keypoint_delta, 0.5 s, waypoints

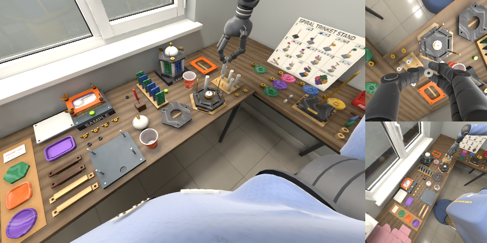R 222 400 650, -6 100 1, -100 -6 2, 7, tips 0 -14 175, 15 14 177, -15 16 177. Base. Camera 648, 0 83 56, 100 0 0

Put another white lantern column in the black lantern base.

R495507493492501497505501497t500512495i500491497m500490496 B500500500
